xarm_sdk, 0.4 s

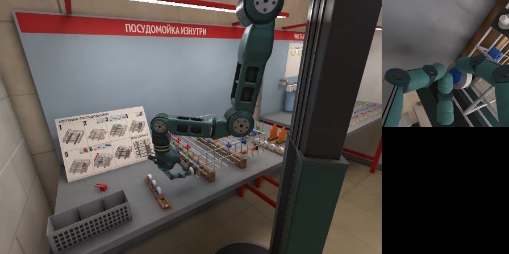R 317 26 74, -41 -42 -81, -55 -59 59, 10, tips 0 -9 152, 21 12 152, -6 3 152. Base. Camera 105 633 505, 26 -90 -34, -96 -27 -4
arm.set_servo_cartesian([316.6, 26.0, 73.5, 143.8, 0.5, -43.5])
arm.set_gripper_position(56)
arm.move_thumb(0.0, -9.2, 151.6)
arm.move_index(20.7, 12.0, 152.4)
arm.move_middle(-5.6, 3.2, 151.9)
base.move(0.0, 0.0, 0.0)

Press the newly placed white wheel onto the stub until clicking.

arm.set_servo_cartesian([307.8, 18.1, 73.4, 143.8, 0.5, -43.6])
arm.set_gripper_position(0)
arm.move_thumb(0.0, -7.7, 150.8)
arm.move_index(16.8, 9.6, 150.7)
arm.move_middle(-2.6, 1.2, 150.1)
